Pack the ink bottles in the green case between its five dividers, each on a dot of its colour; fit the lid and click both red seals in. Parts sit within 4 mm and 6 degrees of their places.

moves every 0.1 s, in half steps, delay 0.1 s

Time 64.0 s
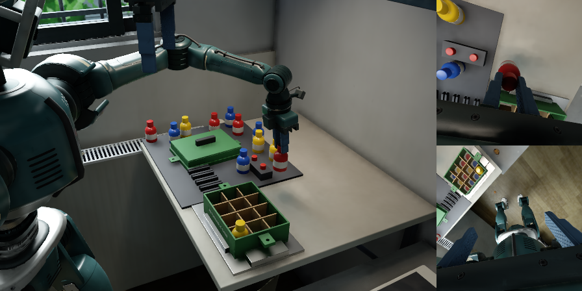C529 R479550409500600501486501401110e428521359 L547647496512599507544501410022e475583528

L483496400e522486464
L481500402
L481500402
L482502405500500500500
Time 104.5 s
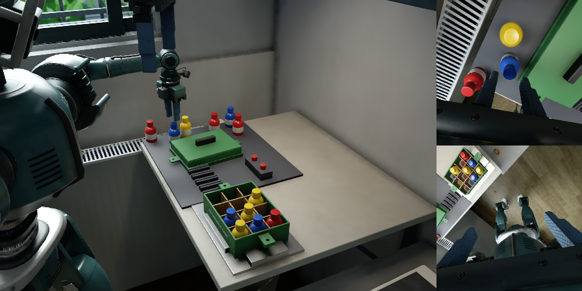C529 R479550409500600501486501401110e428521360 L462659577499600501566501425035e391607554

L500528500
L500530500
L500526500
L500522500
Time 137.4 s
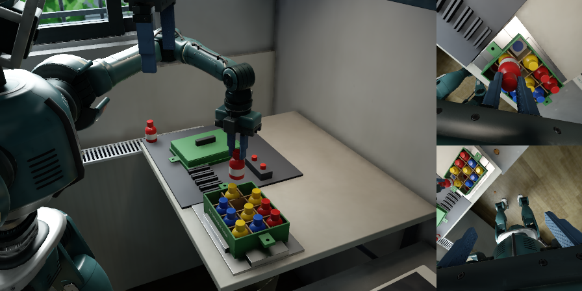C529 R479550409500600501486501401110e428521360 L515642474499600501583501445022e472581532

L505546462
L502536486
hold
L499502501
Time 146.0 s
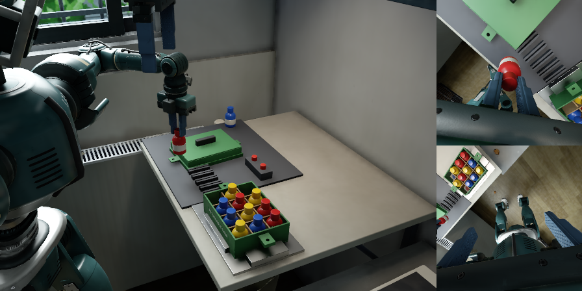C529 R479550409500600501486501401110e428521359 L476647516499600501583501444022e415595559

L551500411
L550500410
L550500413
L549502414
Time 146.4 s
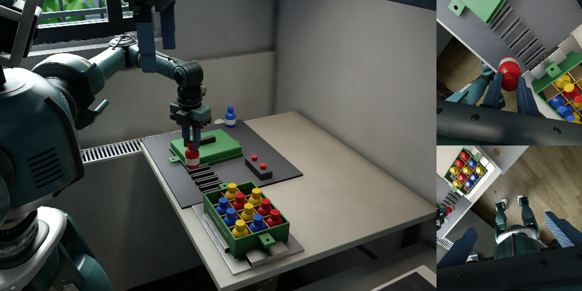C529 R479550409500600501486501401110e428521359 L486647499499600501583501444022e440590554

L549504414e597482456
L546504417e591480448
L545506422e578484450
L534510439
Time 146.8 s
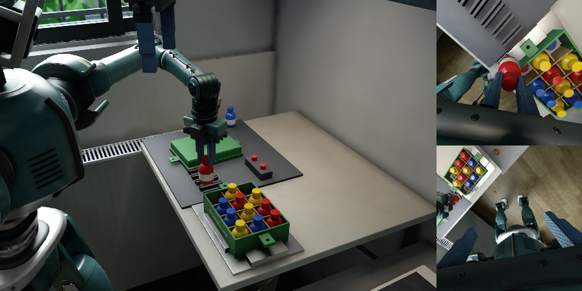C529 R479550409500600501486501401110e428521360 L497648478499600501583501444022e460587543

L522512461
L511508483499500499500
hold
L500500500
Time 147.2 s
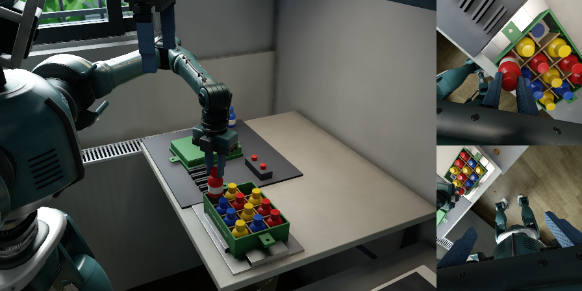C529 R479550409500600501487501401110e428521360 L500650473499600500583501444022e465587539

hold
L500502500
L500510500
L499518501
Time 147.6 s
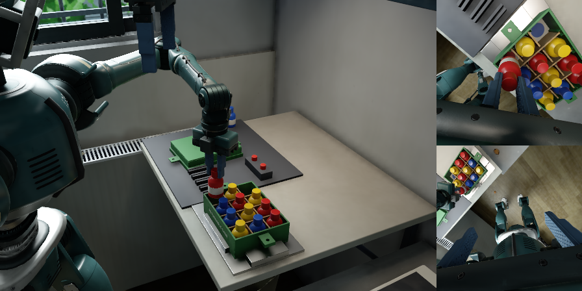C529 R479550409500600501486501401110e428521360 L500651473500600500583501444022e466587539

L499530501
L500540500
L500546500
L500550500
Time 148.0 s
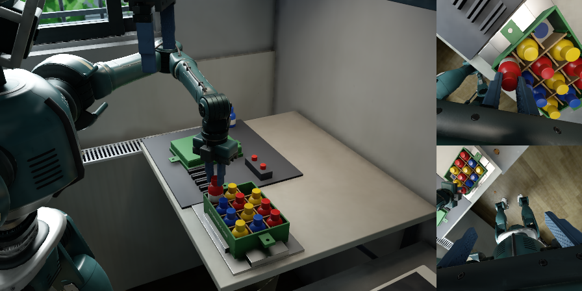C529 R479550409500600501486501401110e428521360 L500661473499600500583501444022e466590538

L500544500
L500532500
L500516500
hold
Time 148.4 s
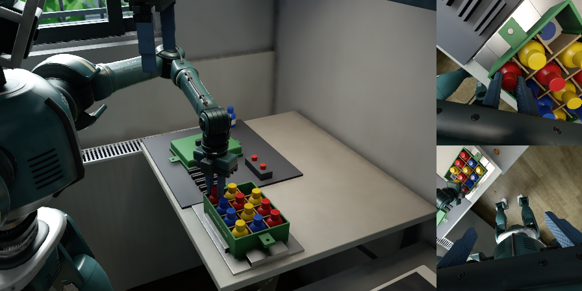C529 R479550409500600501486501401110e428521360 L500666473499600500583501444022e467593538

hold
L500502500500500500513
hold
hold
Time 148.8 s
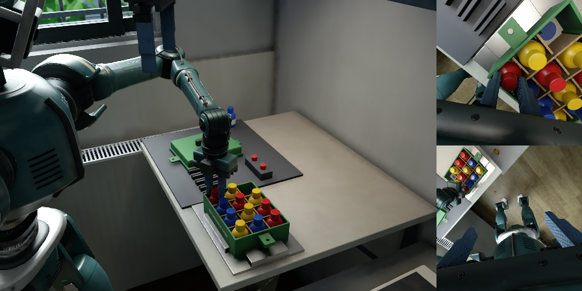C529 R479550409500600501486501401110e428521360 L500667473499600500583501444035e467593538

hold
L500488500
L499468501
L502458521501500499500
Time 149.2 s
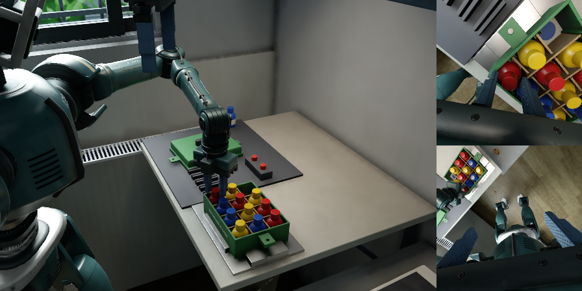C529 R479550409500600501486501401110e428521360 L500662473500600500583500444035e466592538

L505464559504500498500e460482534
L508474586506500497500e445486542
L510484599507500495500e440494542
L512490600507500495500
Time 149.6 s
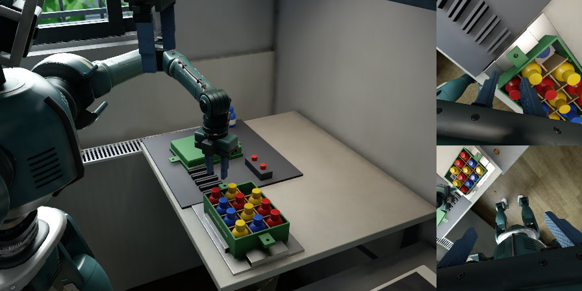C529 R479550409500600501486501401110e428521359 L502658489502600504583501444035e456590546

L510492601508500494500
L510494601510500495500
L510496604510500495500
L510498604507500495500
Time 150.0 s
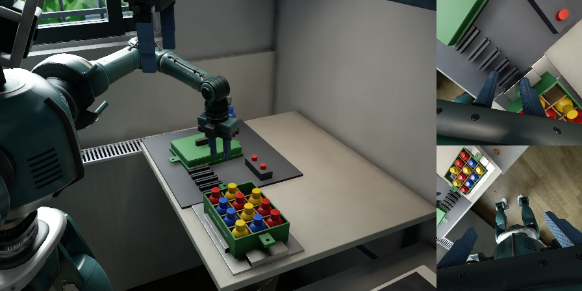C529 R479550409500600501486501401110e428521360 L504656512506599510583501444035e443591553

L510498604508500494500
L510498604508500494500
L510498604510500495500
L512500606510500495500
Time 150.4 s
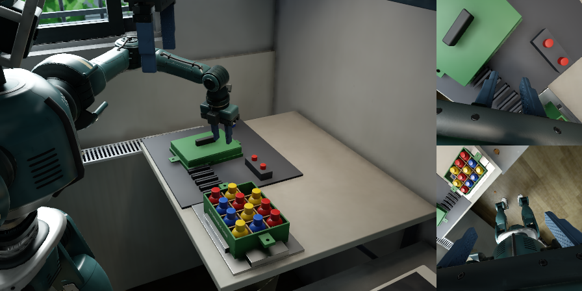C529 R479550409500600501486501401110e428521359 L506656535509598516583501444035e433593556

L512500606508500494500
L512500606508498494500
L512498603508498494500
L510500601508500494500
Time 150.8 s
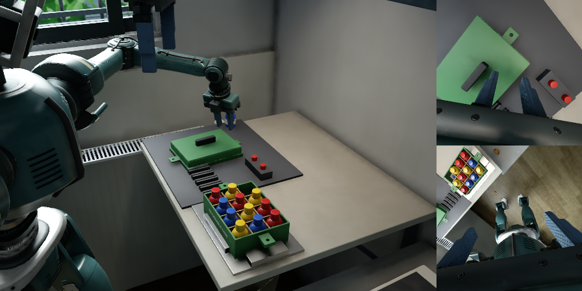C529 R479550409500600501486501401110e428521360 L509656558513597521583501444035e428593557

L510500601508500494500
L510500601508500494500
L512500600508500497500
L510502599508500497500
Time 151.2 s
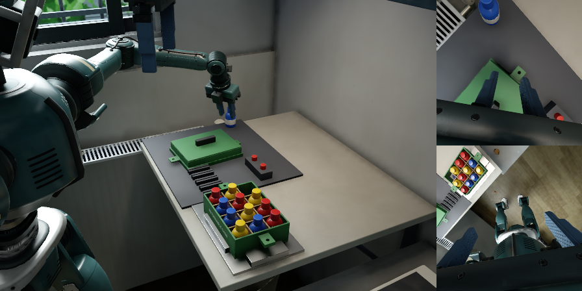C529 R479550409500600501486501401110e428521360 L511656581516595527583501444035e428593557

L511502597508500494500
L511504594508500494500
L511504594508500494500
L511506580507500495500
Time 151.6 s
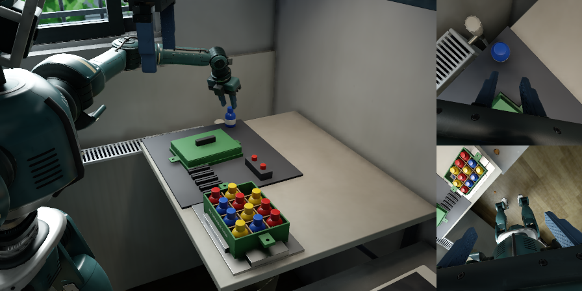C529 R479550409500600501486501401110e428521360 L513657604520592532583501444035e434593556

Re499500501 L508510559506500497500e534496490
L504508534
L503500514503500497500
hold
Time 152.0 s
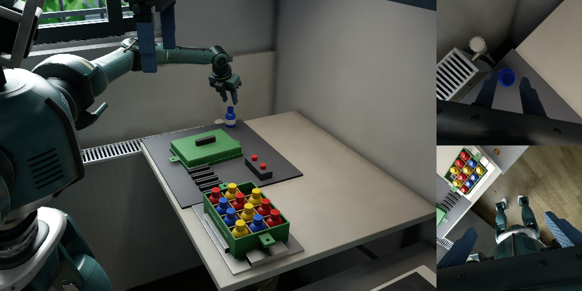C529 R479550409500600501487501401110e428521360 L514658611522591534583501444035e439593555

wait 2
L500500500
L500502500
L500512500
L501522501
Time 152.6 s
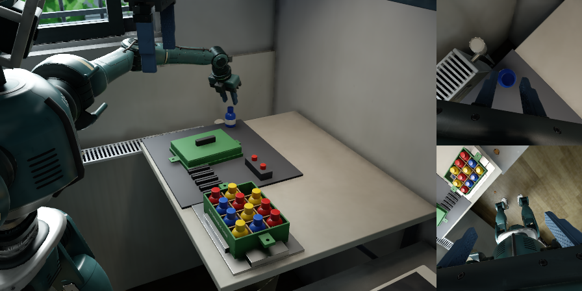C529 R479550409500600501486501401110e428521360 L514658611522591535583501444035e439593555

L501528501
L500530500499500501500
L500526500
L500522500
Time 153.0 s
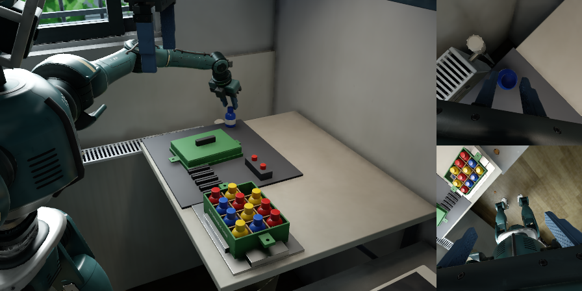C529 R479550409500600501486501401110e428521360 L514664611521592534583501444035e441595554

L500514500
L500504500
hold
L500498500500500500483
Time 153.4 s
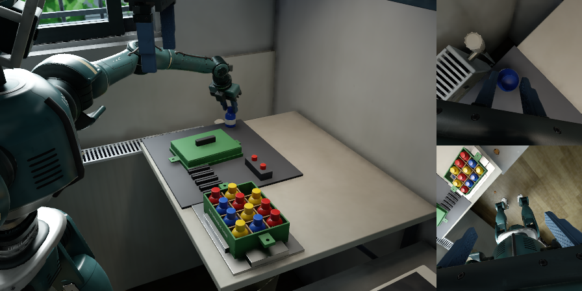C529 R479550409500600501486501401110e428521360 L515667611521592534583501444035e442595553

L500500500
hold
hold
hold
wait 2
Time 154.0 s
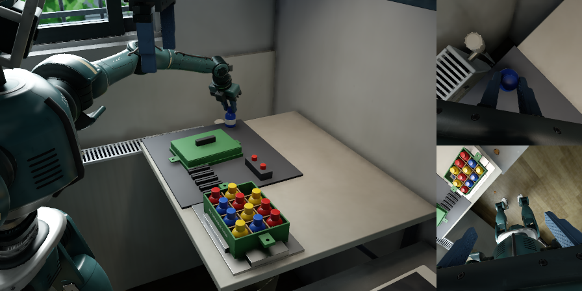C529 R479550409500600501486501401110e428521360 L515667611521592534583501444023e442595553

hold
L500496500
L500478497500500500494
L501456490
L503440464
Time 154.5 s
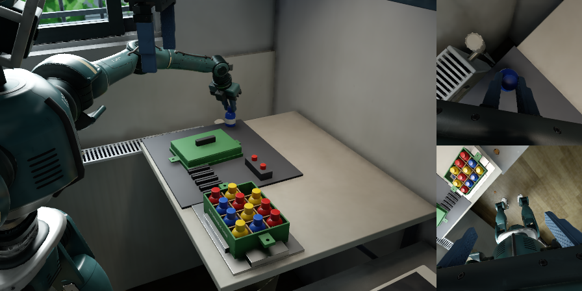C529 R479550409500600501486501401110e428521360 L515664610521592534583502444022e440594554

L506434437
L506444419
L506460408
L507472401
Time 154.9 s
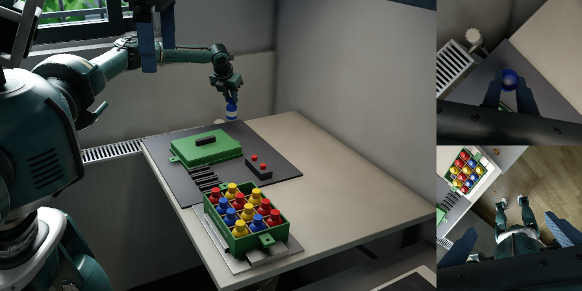C529 R479550409500600501486501401110e428521360 L516650593522591534583502444022e431593557

L508480396
L508486393
L506490392
L508494391
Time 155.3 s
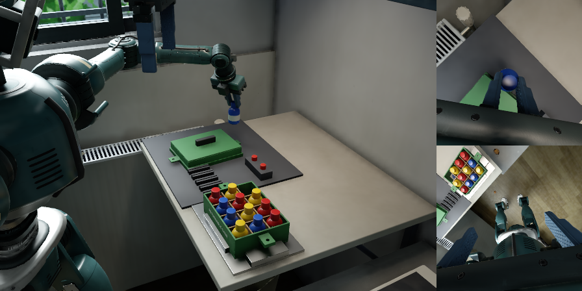C529 R479550409500600501486501401110e428521360 L517646571522591535583501444022e431592557

L508496391
L508498391
L508500391e538490488
Re501502499 L508500391e546486485
